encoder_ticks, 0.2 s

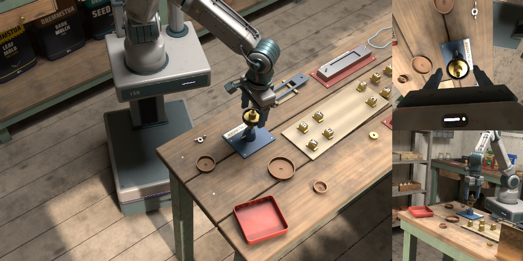R joints 3 30 43 98 -23 62 -56, 504 243 938, 0 -1 -100, -97 -24 0, 75. Torso joints 428. Camera 1253 -134 1890, -60 16 -78, 26 97 0
2081,2384,2541,3158,1786,2758,1409,75,428

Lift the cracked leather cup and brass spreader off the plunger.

2079,2390,2537,3164,1780,2746,1414,75,428
